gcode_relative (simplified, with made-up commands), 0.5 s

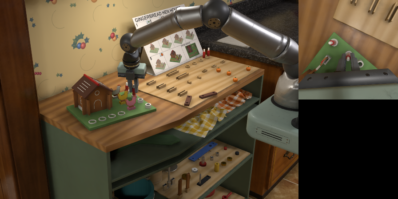R 607 299 55, 10 -18 -98, -87 -49 0, 13. Base. Camera -483 1436 748, 60 -68 -43, -75 -66 -1

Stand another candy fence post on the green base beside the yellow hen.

G91 G1 X0.9 Y0.5 Z-8.9 A0.0 B0.0 C0.0 S7.6
